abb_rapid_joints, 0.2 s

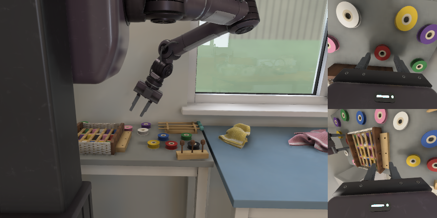R joints 88 54 -111 107 -44 10 -37, 446 -118 148, 1 50 -87, -1 -87 -50, 38. L joints 88 32 -127 78 -52 5 48, 519 230 43, 0 0 -100, 100 -2 0, 68. Torso joints 798. Camera -468 -228 411, 96 0 -27, 0 -100 1
T_ROB_R: MoveAbsJ [88.1,54.1,-111.3,107.4,-44.4,10.4,-36.5], vmax, fine, tool0;
T_ROB_R: g_MoveTo 37.8;
T_ROB_L: MoveAbsJ [88.4,32.1,-127.0,78.5,-52.5,5.5,47.7], vmax, fine, tool0;
T_ROB_L: g_MoveTo 68.3;
Set_torso [798.0];

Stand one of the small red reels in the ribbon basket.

T_ROB_R: MoveAbsJ [88.1,54.0,-111.3,107.3,-44.4,10.4,-36.5], vmax, fine, tool0;
T_ROB_L: MoveAbsJ [86.0,31.0,-127.1,75.9,-50.9,5.2,47.0], vmax, fine, tool0;
